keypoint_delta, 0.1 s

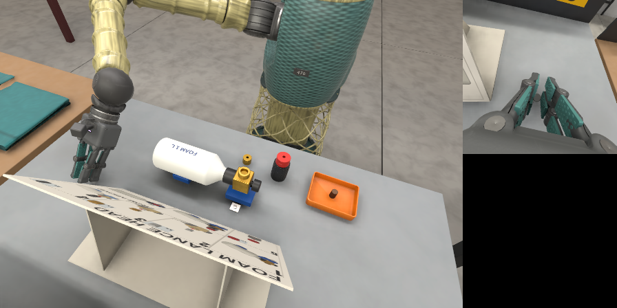R -349 518 367, -37 75 -55, -83 0 56, 15. Camera 563, 3 76 65, 100 -4 0

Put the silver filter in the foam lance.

R500487501490499506513499490
